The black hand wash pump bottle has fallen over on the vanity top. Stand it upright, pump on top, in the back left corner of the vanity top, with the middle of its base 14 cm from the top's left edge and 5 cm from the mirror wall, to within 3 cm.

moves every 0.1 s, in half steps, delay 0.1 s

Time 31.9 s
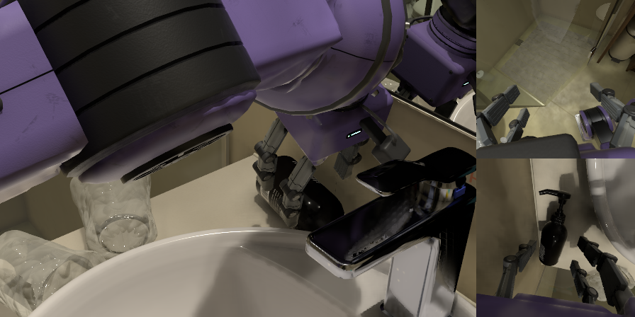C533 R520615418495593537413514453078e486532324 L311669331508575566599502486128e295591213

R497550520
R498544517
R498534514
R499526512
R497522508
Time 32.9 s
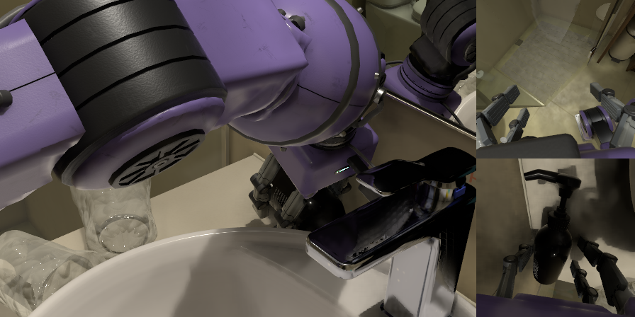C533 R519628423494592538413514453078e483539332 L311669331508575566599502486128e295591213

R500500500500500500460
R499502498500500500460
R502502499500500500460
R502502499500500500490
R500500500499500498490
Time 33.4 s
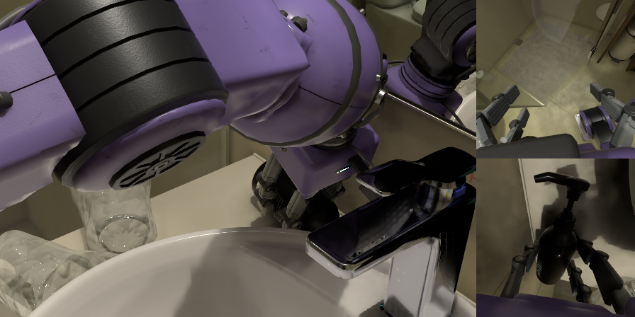C533 R519627423494592538413514453061e483539332 L311669331508575566599502486128e295591214

R497484499499498498490
R495466498500498496500
R493452499498494492500
R487450498496492488500
R487456500496492488500
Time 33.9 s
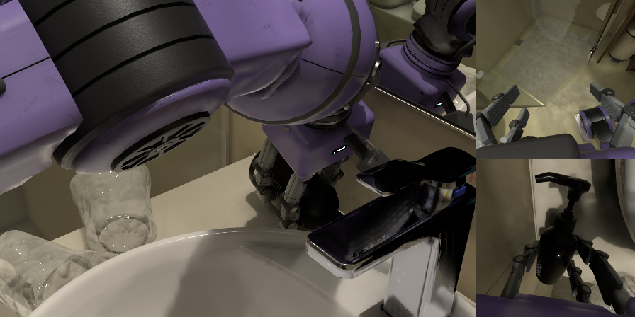C533 R517619422498593536416518449061e483532329 L311669331508575566599502486128e295591213

R488464499496490488500
R490474498494490489500
R491478500497494490500
hold
R498494501
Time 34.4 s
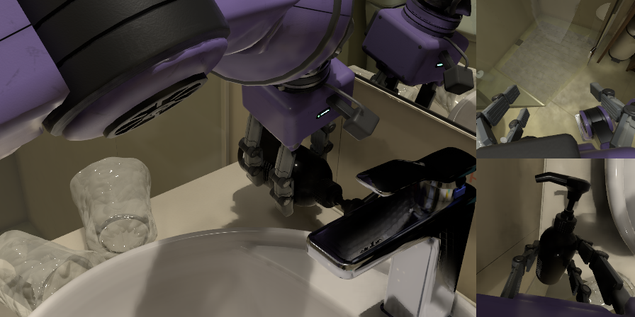C533 R515613422505594533421524443061e483528328 L311669331508575566599502486128e295591213

hold
hold
R495496498496494493500
R492494497494488485500
R489492497493484479500
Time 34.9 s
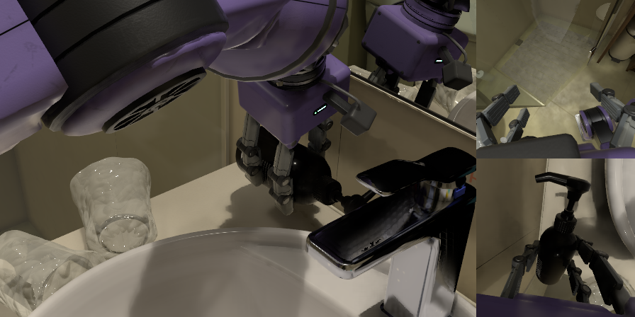C533 R514612422509595531425527439061e482526328 L312669331508575566599502486128e295591213

R488490495492482475500
R488490495491480473500
R488490495490480472500
R488490495490480472500
R487488496490480472500
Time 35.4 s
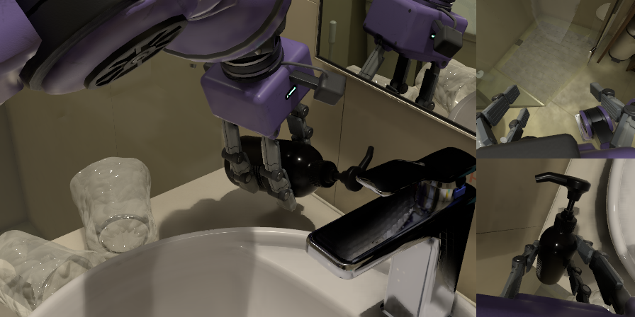C533 R511610421528592526446537424061e480520328 L312669331508575566599502486128e295591213

R487488496489480474500e480474510
R487488496489480474500
R488490495490480472500e488484506
R488492495490480472500e495494503
R489490497491480473500e498498501
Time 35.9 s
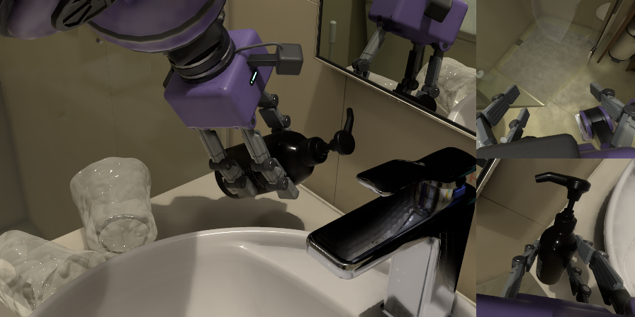C533 R508608420547585524473540412061e476515331 L311669331508575566599502486128e295591214

R490492498491480473500e501504502
R495496503490478472500e501508506
R503500505490480472500e499512512
R506502511491480473500e498512513
R508502512491480473500e498516514
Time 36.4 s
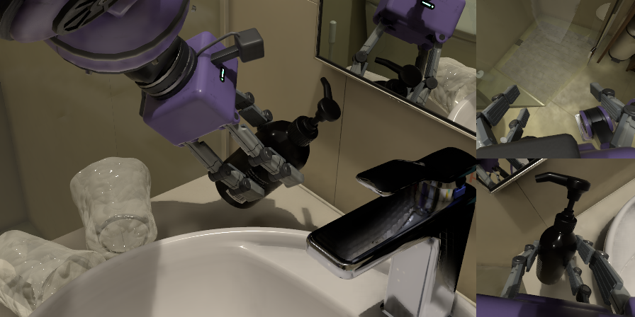C533 R508607421563573527501534406061e475518333 L312669331508575566599502486128e295591214

R508502512490478472500e501518511
R506504512490478472500e501520511
R508504512490480472500e503522510
R509502513492480472500e500520513
R509502513492480472500e498516513
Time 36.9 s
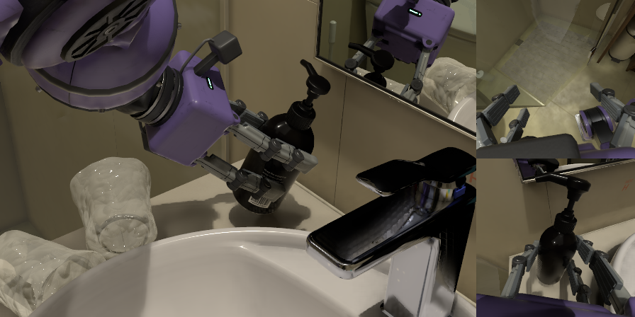C533 R510608425575557534527522406061e475523336 L312669331508575566599502486128e295591214

R508504512490480472500e499520512
R508504512490480472500e502520508
R508504512491480473500e498516510
R508508512491482478500e502522508
R508516512493486483500e504526507
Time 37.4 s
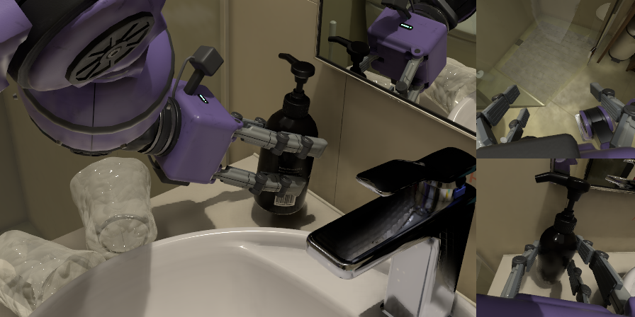C533 R513610428580541544547503412061e475528339 L311669331508575566599502486128e295592213

R509522509497492490500e499524512
R508524507499496494500
R507522505
R505518504
hold
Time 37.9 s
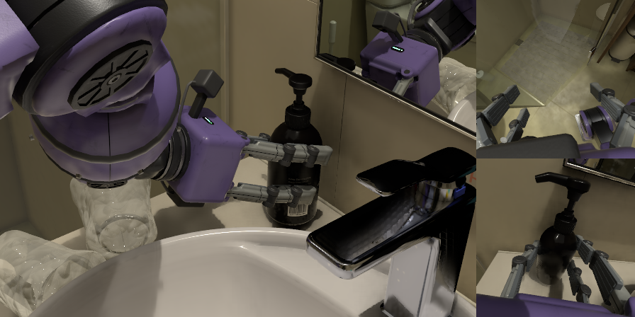C533 R515616430580537547551499414061e474533343 L312669331508575566599502486128e295591214

hold
hold
R502502499498500501530
hold
hold
hold
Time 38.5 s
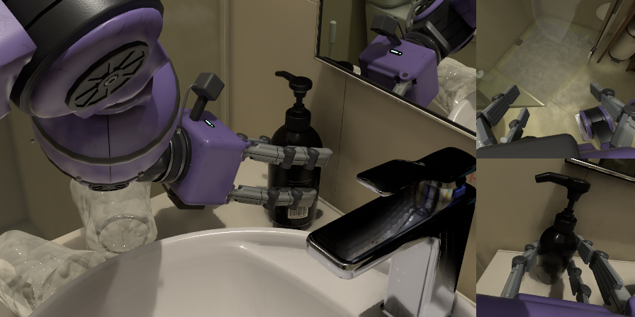C533 R515616430580537547551499414068e473533343 L311669331508575566599502486128e295591214

hold
hold
R488494495
R471484483
R455472474
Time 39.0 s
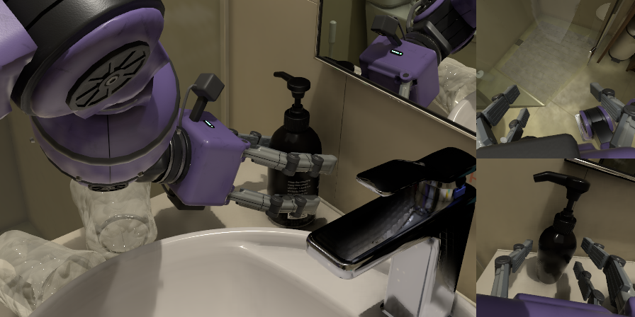C533 R513616429580537547551499414092e474532342 L312669331508575566599502486128e295591214

R444464466
R439458464
R439456464
R442454467
R449456472e510486479
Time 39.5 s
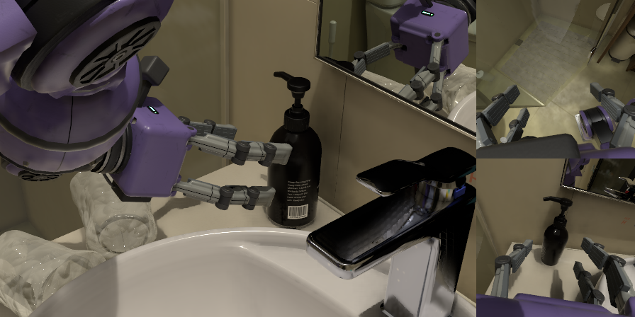C533 R498605420580537547551499414092e477524335 L311669331508575566599502486128e295591214

R459464478
R470472482
R480480488
R490490494
hold
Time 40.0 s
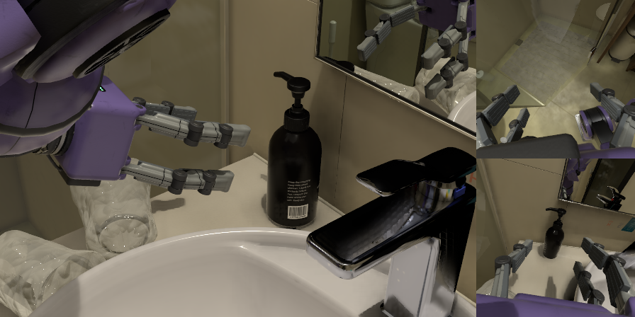C533 R489597415580537547551499414092e478522332 L311669331508575566599502486128e295591214

hold
hold
hold
hold
hold
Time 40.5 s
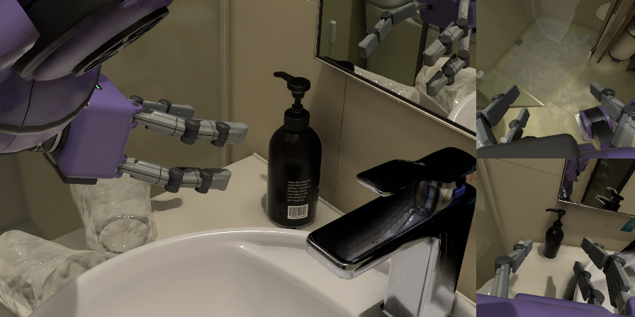C533 R489597415580537547551499414092e478522332 L311669331508575566599502486128e295591214

hold
hold
hold
hold
hold
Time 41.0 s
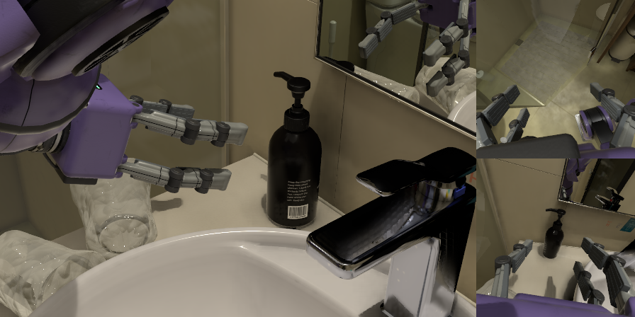C533 R489597415580537547551499414092e478522332 L311669331508575566599502486128e295591214

done
